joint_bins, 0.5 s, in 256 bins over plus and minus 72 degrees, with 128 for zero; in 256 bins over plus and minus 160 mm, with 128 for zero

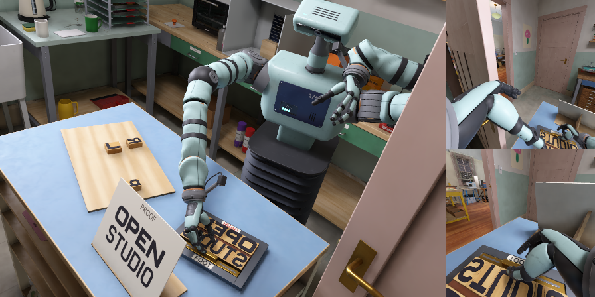R joints 104 30 -127 60 39 6 142, 693 -21 59, 3 67 -74, 100 -5 0, 18, tips 13 18 105, 13 61 106, 5 36 62. L joints 119 76 -64 130 -142 107 -78, 458 121 412, 52 -51 -69, -76 -64 -10, 81, tips 13 10 103, 18 -89 104, 3 -89 105. Torso joints 237. Base. Camera 1283 205 771, -78 -31 -55, -45 88 15

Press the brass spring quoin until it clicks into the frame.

128 128 128 128 128 128 128 97 160 178 98 134 175 110 127 198 150 128 128 128 128 128 128 128 255 128 128 128 128 128 128 128 128 128 128 128 128 128
